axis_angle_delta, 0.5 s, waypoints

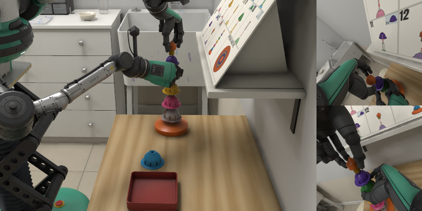R 587 2 210, 22 81 -54, 97 -26 1, 23, tips 17 20 125, 17 71 125, 6 45 63, -10 43 56, -22 42 51. L 588 7 307, 1 1 -100, -48 -87 -1, 36, tips 15 -21 124, 24 -73 126, 6 -72 125, -10 -40 65, -22 -40 58. Base. Camera 590 -1102 653, -4 89 -45, 100 4 -1

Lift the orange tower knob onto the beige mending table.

right position: 0.0 0.0 -0.6; rotation: -0.65 0.75 -0.14 0.6; gripper: 0.8; thumb: -0.2 2.1 -0.5; index: 0.1 -2.1 -0.6; middle: 0.0 0.0 0.0; ring: 0.0 0.0 0.0; little: 0.0 0.0 0.0
left position: 0.1 0.2 -0.1; rotation: 0.00 0.00 -1.00 61.6; gripper: 3.6; thumb: 0.0 0.0 0.0; index: 0.0 0.0 0.0; middle: 0.0 0.0 0.0; ring: 0.0 0.0 0.0; little: 0.1 0.1 0.2
base: 0.0 0.0 0.0
